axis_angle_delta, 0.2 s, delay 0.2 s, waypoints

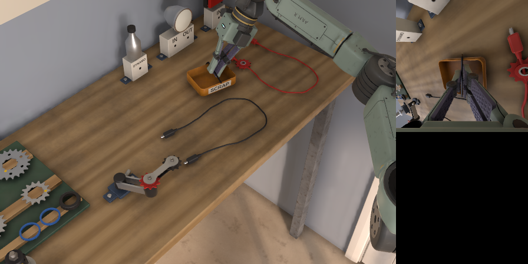R 748 -392 37, 35 34 -87, -63 -61 -48, 3. Camera 360 633 940, 27 -63 -72, -92 -39 0

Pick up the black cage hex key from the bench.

position: 0.0 0.0 0.6; rotation: -0.63 -0.04 0.77 0.5; gripper: 0.0
